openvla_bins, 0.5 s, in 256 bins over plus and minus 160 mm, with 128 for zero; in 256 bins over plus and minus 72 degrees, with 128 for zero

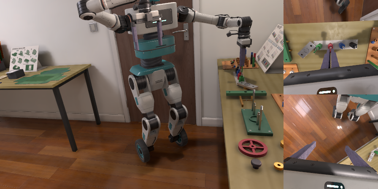R 39 -261 1094, 13 91 39, 90 -27 34, 128. L 646 -196 1326, 13 91 39, 19 -40 90, 4. Base. Camera 1264, -13 -91 -39

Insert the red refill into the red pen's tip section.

128 128 128 128 128 128 255 128 128 128 128 128 128 35 128 128 128
